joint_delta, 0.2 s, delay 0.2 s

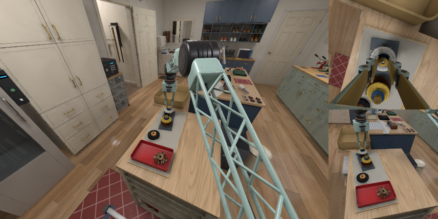R joints -31 56 60 0 64 20, 888 524 130, 0 0 -100, 19 -98 0, 31. Torso joints 154. Camera 61 243 719, 75 30 -59, 37 -93 0

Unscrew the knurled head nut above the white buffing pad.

R500500499499501112489
